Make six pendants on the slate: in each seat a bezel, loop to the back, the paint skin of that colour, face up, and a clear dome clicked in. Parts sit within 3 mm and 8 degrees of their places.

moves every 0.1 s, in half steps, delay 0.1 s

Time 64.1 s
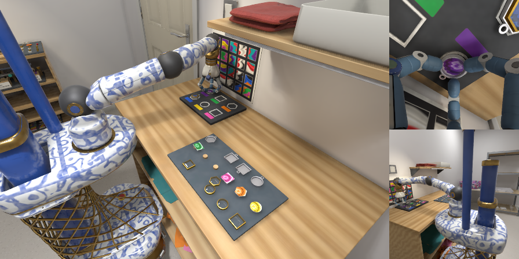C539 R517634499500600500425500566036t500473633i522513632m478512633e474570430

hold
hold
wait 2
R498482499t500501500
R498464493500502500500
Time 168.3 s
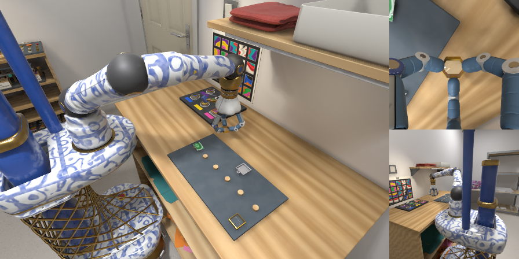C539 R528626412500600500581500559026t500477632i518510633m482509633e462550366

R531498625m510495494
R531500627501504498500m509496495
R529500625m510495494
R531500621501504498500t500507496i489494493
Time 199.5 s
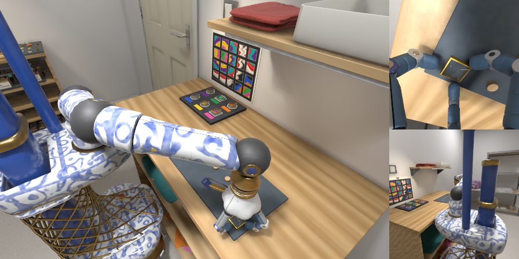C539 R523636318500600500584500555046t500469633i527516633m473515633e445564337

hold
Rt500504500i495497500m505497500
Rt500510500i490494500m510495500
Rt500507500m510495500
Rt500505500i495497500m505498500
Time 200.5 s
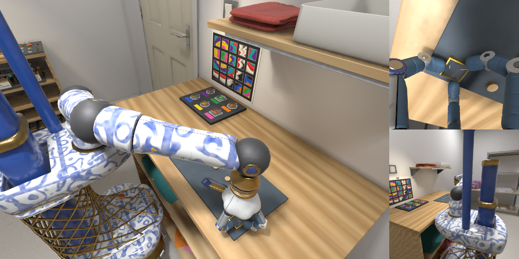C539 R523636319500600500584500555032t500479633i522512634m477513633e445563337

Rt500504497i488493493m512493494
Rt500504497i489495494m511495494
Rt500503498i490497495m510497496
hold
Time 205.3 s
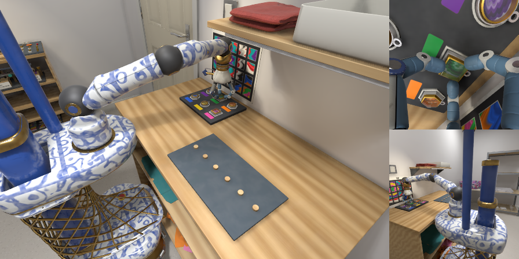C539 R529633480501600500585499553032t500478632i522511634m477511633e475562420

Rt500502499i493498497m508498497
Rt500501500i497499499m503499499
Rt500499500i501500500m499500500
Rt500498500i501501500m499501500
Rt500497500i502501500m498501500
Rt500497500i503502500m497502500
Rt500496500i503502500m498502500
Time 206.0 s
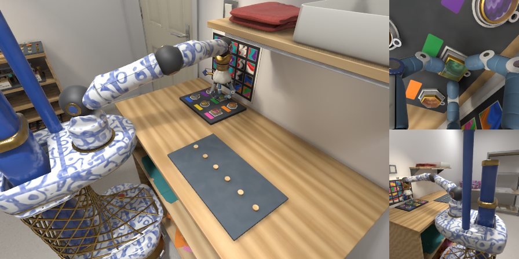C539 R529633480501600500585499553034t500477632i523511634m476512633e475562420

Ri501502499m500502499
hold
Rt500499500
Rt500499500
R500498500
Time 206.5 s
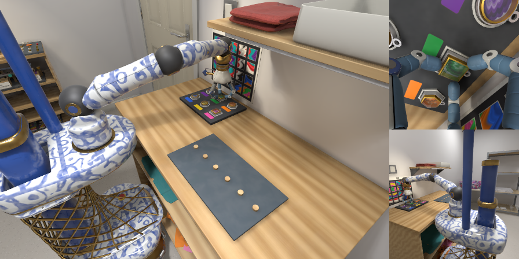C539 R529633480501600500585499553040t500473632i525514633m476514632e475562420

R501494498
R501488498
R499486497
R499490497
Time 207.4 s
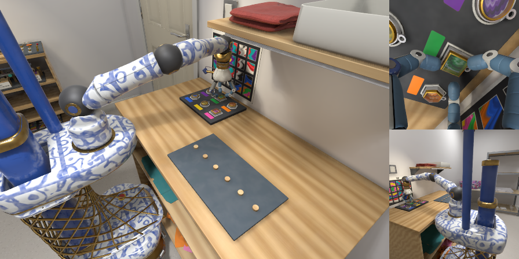C539 R529631480501600500585499553040t500472632i525514633m476514632e474561419

Rt500512500i489494500m510494500
Rt500510500i490495500m510494500
Rt500504497i491495494m509495495
Rt500497500i498499499m501499500
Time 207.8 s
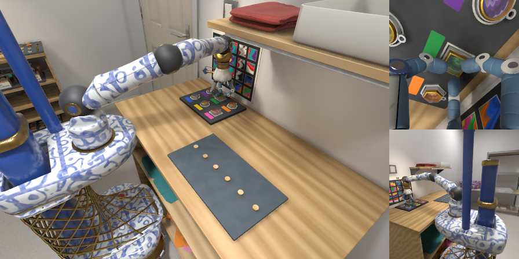C539 R529631480501600500585499553020t500483632i516509633m484509633e474561419

Rt500501501i499500501m501500501
hold
Rt500501499i498499499m502499499
Rt500511492i484491487m516490487
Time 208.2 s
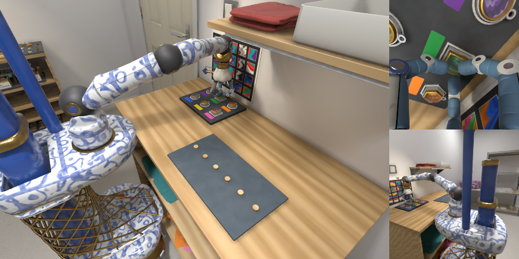C539 R529631480501600500585499553015t500484633i513508633m487508632e474561419

Rt500501500i501500500m500499500
Ri504502503m497502503
hold
R499500502499500502500
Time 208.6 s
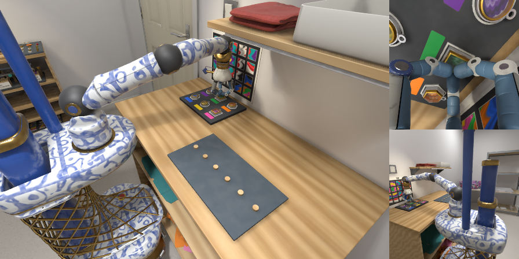C539 R529631480501600500585499553007t500487631i510505630m491505630e474561419

R499500504
R499502504501500503500
R499504502
R500510500
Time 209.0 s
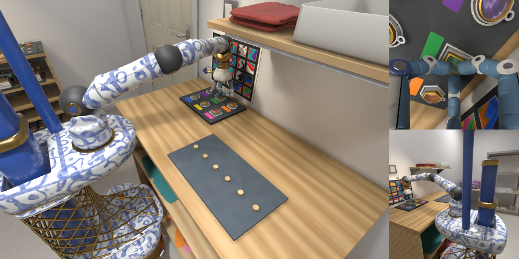C539 R529631480500600500585500553013t500486632i513507632m488507633e475562420

R500516500
R498522499
R500528500
R500534500i500500501
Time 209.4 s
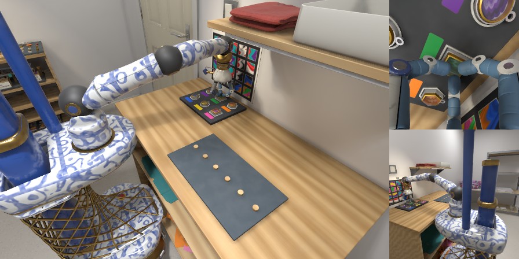C539 R529632480500600501585499553012t500486631i512507631m488507631e475563420

R500538500t500502500i497498500m502498500
R502538501m502499501
hold
hold
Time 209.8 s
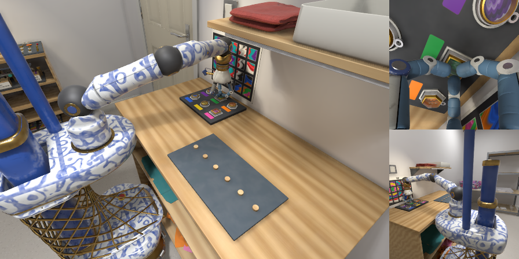C539 R529633480501600501585499553010t500486629i511506629m489506628e475563420

R502516501t500500503i501501504m499500504
R502496501t500486513i513508512m487507512
R499466502t500470516i527516516m475515515
R493436502t500464514i533519515m470518514
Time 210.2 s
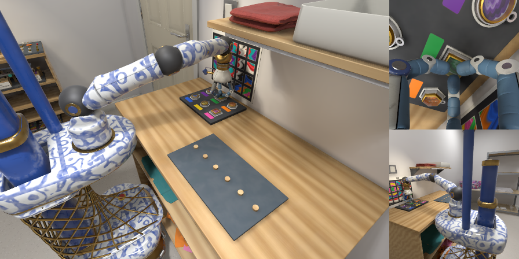C539 R529630480500600501585500553032t500474641i520511639m480511638e474562420

R464420505i527516508m473516509
R428422509i514508503m485509504
R399442513m493504501e470422467
R385464516
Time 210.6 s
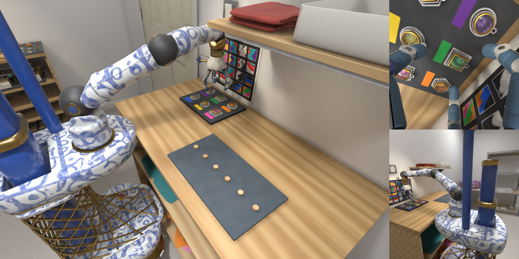C539 R519616482500600501585499553087t500449647i545526647m455526647e471553417

R376482517t500499500
R377490515499500502500t500499500
R377496515
R381500514
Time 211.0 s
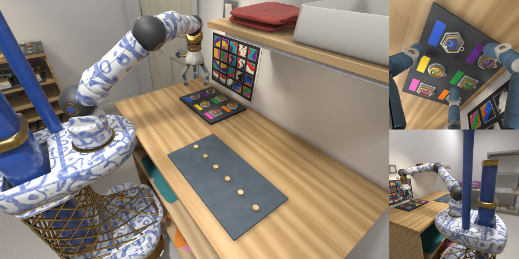C539 R490612486501600500585499553089t500448647i546526647m454526646e462537411

R396500514
R414500512
R437500508
R457500507
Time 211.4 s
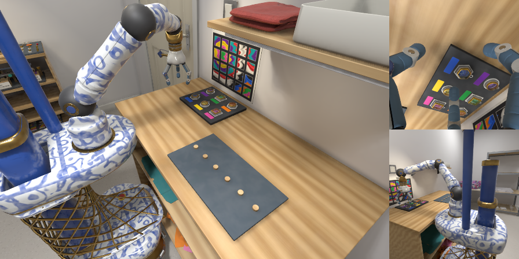C539 R472612489500600500585500553089t500448647i546526647m454526646e457531411

R477500504
hold
hold
hold
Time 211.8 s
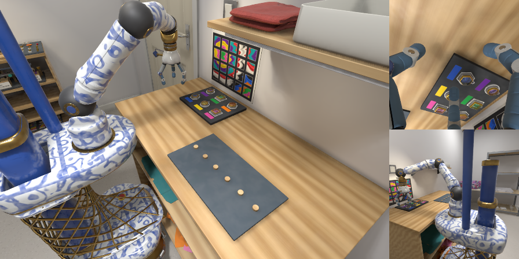C539 R469612489500600500585500553089t500448647i546526647m454526646e456530412

hold
hold
hold
hold
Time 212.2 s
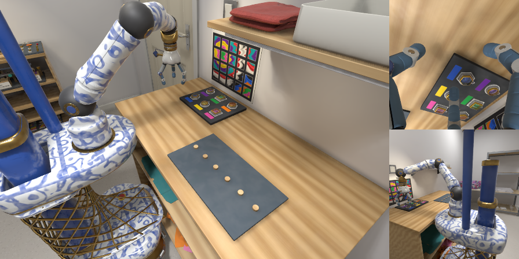C539 R469612489500600500585500553089t500448647i546526647m454526646e456530411

hold
hold
hold
hold
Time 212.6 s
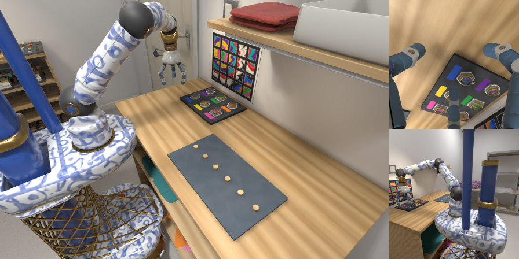C539 R469612489500600500585500553089t500448647i546526647m454526646e456530411

done
